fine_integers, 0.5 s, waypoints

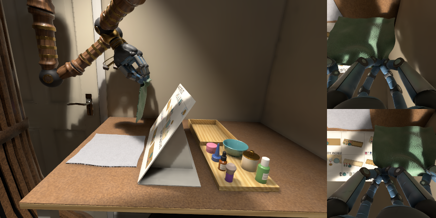R 532 106 281, 59 -10 -80, 67 61 43, 1, tips 0 -10 179, 11 0 177, 1 11 178, -12 5 178. L 558 262 281, 59 -10 -80, -44 79 -42, 10, tips 0 10 178, 14 -2 178, 2 -19 177, -11 -3 178. Base. Camera 505 -675 349, 17 95 -27, 99 -17 4
53200,10567,28140,11468,22386,2598,141,0,-1021,17932,1054,30,17676,100,1081,17783,-1162,507,17812,55753,26172,28066,-7788,24225,-3857,972,0,1044,17845,1404,-204,17812,160,-1888,17668,-1092,-268,17827,0,0,0

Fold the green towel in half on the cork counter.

53184,10517,28114,11472,22384,2579,0,0,1887,15842,-2429,-46,14854,-8,-2569,14896,2544,-36,14846,55768,26223,28071,-7809,24211,-3853,0,0,-1658,15934,-2465,-8,14898,13,1473,15274,2646,-32,14795,-12,-6,-2
